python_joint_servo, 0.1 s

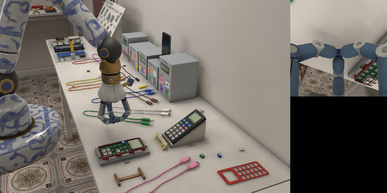R joints -25 19 -52 125 21 45 49, 389 -126 51, 0 0 -100, 0 -100 0, 8, tips 0 -12 132, 11 6 133, -11 6 133. Torso joints 457. Base. Camera 188 -949 567, 32 83 -45, 93 -36 0
arm.servo_j([-0.433, 0.330, -0.904, 2.187, 0.368, 0.782, 0.861])
arm.gripper.move(0.008)
arm.move_thumb(0.000, -0.012, 0.132)
arm.move_index(0.011, 0.006, 0.133)
arm.move_middle(-0.011, 0.006, 0.133)
torso.move(0.457)
base.move(0.000, 0.000, 0.000)

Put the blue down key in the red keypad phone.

arm.servo_j([-0.289, 0.423, -0.945, 2.112, 0.456, 0.823, 0.900])
arm.gripper.move(0.000)
arm.move_thumb(0.000, -0.001, 0.125)
arm.move_index(-0.004, -0.002, 0.121)
arm.move_middle(0.003, -0.002, 0.121)
